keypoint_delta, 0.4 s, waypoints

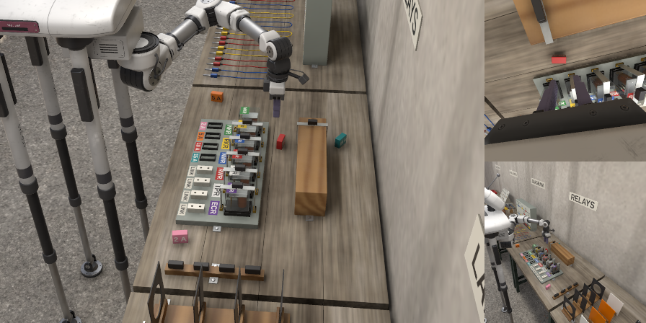R 101 1155 1687, -1 100 -2, -9 -2 -100, 32. Base. Camera 1312, -1 63 78, 100 1 0

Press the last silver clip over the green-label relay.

R611503501500499504500501504
